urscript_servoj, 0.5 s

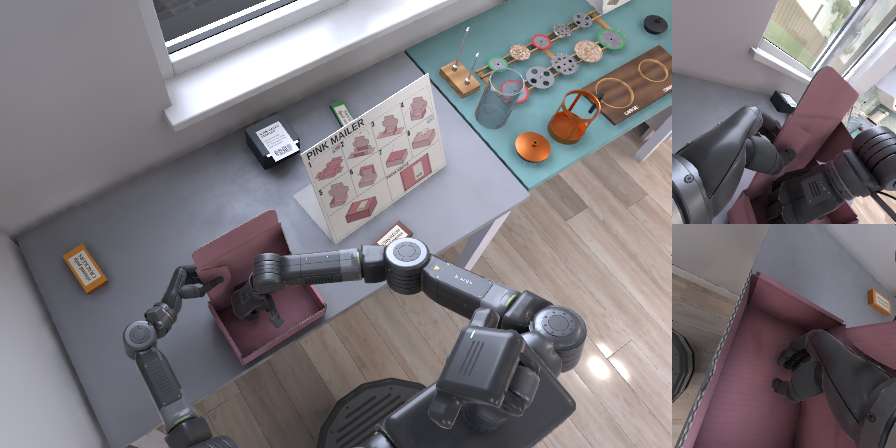R joints 71 -14 -86 45 71 -65 -14, 484 165 23, -6 -32 -95, 29 90 -32, 22, tips 15 29 125, 21 64 126, 4 67 126, -12 65 122, -28 67 109. L joints 45 39 -32 60 125 -64 -9, 570 221 160, -21 -93 -32, -97 24 -7, 3, tips 18 -36 124, 22 -56 126, 4 -52 124, -13 -49 122, -27 -51 109. Torso joints 298. Base. Camera 42 315 1428, 34 -29 -89, -56 -83 5
servoj([1.2472, -0.2503, -1.4925, 0.7869, 1.2463, -1.1263, -0.2441]) # right
rq_move(197) # right
set_thumb([0.015, 0.029, 0.125]) # right
set_index([0.021, 0.064, 0.126]) # right
set_middle([0.004, 0.067, 0.126]) # right
set_ring([-0.012, 0.065, 0.122]) # right
set_little([-0.028, 0.067, 0.109]) # right
servoj([0.7792, 0.6877, -0.5566, 1.0395, 2.1885, -1.1124, -0.1543]) # left
rq_move(248) # left
set_thumb([0.018, -0.036, 0.124]) # left
set_index([0.022, -0.056, 0.126]) # left
set_middle([0.004, -0.052, 0.124]) # left
set_ring([-0.013, -0.049, 0.122]) # left
set_little([-0.027, -0.051, 0.109]) # left
set_torso([0.298])
set_base([0.000, 0.000, 0.0000])

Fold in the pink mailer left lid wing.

servoj([1.2442, -0.2490, -1.4965, 0.7846, 1.2439, -1.1289, -0.2425]) # right
set_index([0.021, 0.065, 0.126]) # right
servoj([0.7687, 0.7224, -0.5593, 1.0847, 2.1738, -1.0961, -0.1189]) # left
rq_move(238) # left
set_thumb([0.018, -0.034, 0.123]) # left
set_index([0.020, -0.059, 0.126]) # left
set_middle([0.004, -0.055, 0.124]) # left
set_ring([-0.013, -0.053, 0.122]) # left
set_little([-0.027, -0.055, 0.109]) # left
set_base([0.000, 0.000, -0.0003])
